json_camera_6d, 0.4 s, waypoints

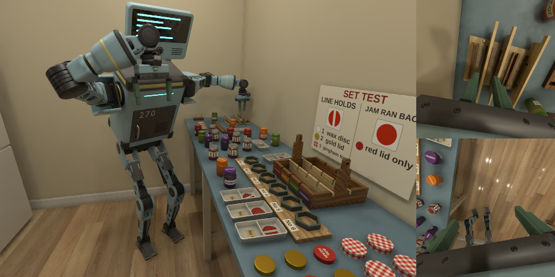R -194 -140 787, 1 95 32, -76 22 -62, 110. L 278 -237 1787, 0 95 32, -98 7 -18, 26. Base. Camera 460, -1 -95 -32
{"right": {"position": [-0.194, -0.140, 0.787], "rotation": [0.653, 0.237, -0.719, -0.757, 0.216, -0.616], "gripper": 0.110}, "left": {"position": [0.278, -0.237, 1.787], "rotation": [0.195, 0.315, -0.929, -0.981, 0.067, -0.183], "gripper": 0.026}, "base": [0.000, 0.000, 0.000]}

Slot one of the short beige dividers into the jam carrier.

{"right": {"position": [-0.194, -0.140, 0.787], "rotation": [0.653, 0.237, -0.719, -0.757, 0.216, -0.616], "gripper": 0.110}, "left": {"position": [0.279, -0.175, 1.810], "rotation": [0.194, 0.315, -0.929, -0.981, 0.070, -0.181], "gripper": 0.026}, "base": [0.000, 0.000, 0.000]}
